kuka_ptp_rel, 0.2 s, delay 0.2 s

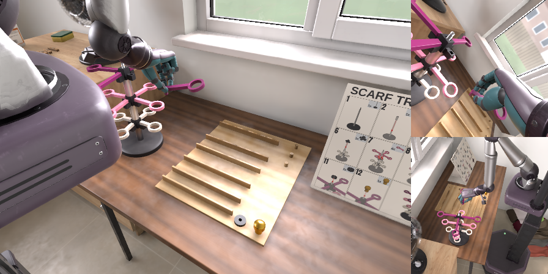R joints -22 50 13 134 17 -57 -26, 417 205 256, 31 -6 -95, 82 52 24, 7, tips 15 36 124, 24 59 125, 6 58 125, -10 43 56, -22 41 51. Torso joints 891. Base. Camera 51 -325 563, 55 57 -61, 70 -71 -3

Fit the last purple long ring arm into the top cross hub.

PTP_REL {A1 -3.76, A2 -1.66, A3 -1.62, A4 -5.02, A5 13.40, A6 8.71, A7 -7.02}
GRIP(0.0)
